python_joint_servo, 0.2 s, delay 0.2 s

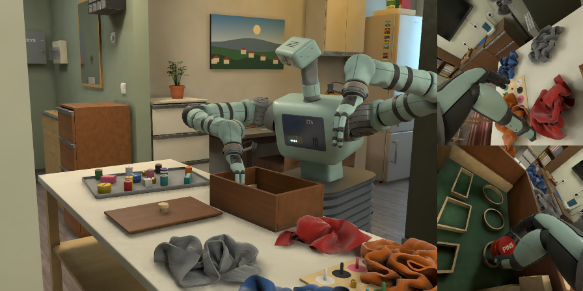R joints 95 43 -76 104 84 -64 56, 522 33 57, 0 0 -100, 64 76 0, 31, tips 13 17 105, 17 60 105, 3 60 105. L joints 118 102 -83 110 113 -92 78, 519 385 263, 0 0 -100, -96 -27 0, 81, tips 13 10 103, 18 -89 104, 3 -90 105. Torso joints 163. Base. Camera 1515 947 442, -69 -70 -17, -71 70 0
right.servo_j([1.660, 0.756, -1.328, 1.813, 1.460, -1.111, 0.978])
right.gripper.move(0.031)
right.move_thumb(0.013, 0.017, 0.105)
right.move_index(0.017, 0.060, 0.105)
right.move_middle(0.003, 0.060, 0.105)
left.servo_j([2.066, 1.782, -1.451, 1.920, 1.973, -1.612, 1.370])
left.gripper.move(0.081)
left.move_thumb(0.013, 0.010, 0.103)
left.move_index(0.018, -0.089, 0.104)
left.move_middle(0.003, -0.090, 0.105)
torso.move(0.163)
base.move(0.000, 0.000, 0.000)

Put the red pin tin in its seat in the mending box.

right.servo_j([1.650, 0.754, -1.331, 1.812, 1.445, -1.105, 0.977])
right.gripper.move(0.016)
right.move_thumb(0.014, 0.034, 0.101)
right.move_index(0.017, 0.049, 0.103)
right.move_middle(0.003, 0.054, 0.103)
left.servo_j([2.065, 1.781, -1.451, 1.920, 1.972, -1.611, 1.369])
